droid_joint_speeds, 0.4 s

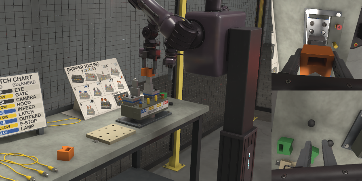R joints 110 58 -123 108 -72 5 113, 451 -296 161, 1 0 -100, -41 91 0, 20. L joints 122 -6 -120 89 -57 32 -84, 448 -76 235, 0 0 -100, -100 0 0, 55. Torso joints 843. Base. Camera -726 1569 657, 59 -77 -25, -79 -61 1

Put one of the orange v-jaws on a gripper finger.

[0.00, 0.00, 0.00, 0.00, 0.00, 0.00, 0.00, 0.82, -0.04, -0.01, -0.02, 0.00, 0.02, -0.04, 0.01, 0.58, 0.000, 0.000, 0.000, 0.000]
